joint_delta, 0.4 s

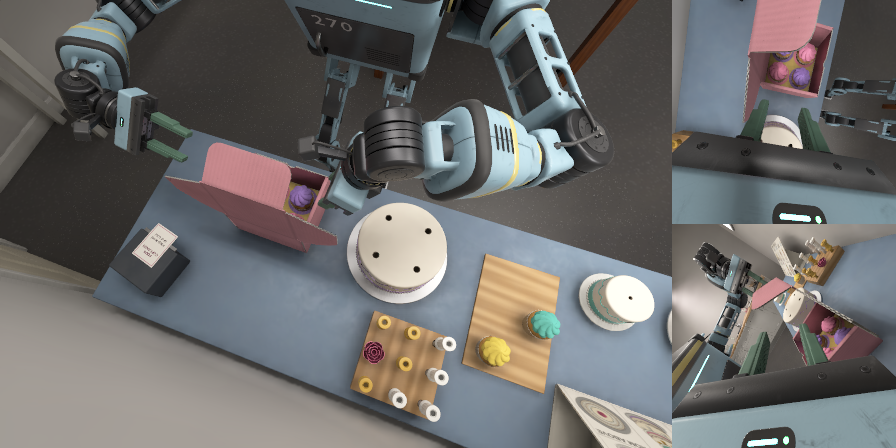R joints 66 61 -35 101 -40 62 -23, 497 -221 275, 9 98 -20, 66 -21 -72, 42. L joints 110 35 -65 101 -81 89 -25, 502 86 289, -1 -43 -90, -100 2 0, 42. Torso joints 400. Base. Camera 732 191 819, -31 -13 -94, -33 94 -2

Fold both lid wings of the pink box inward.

R612468467443402632459500 L479482508368498486379500 B500500500
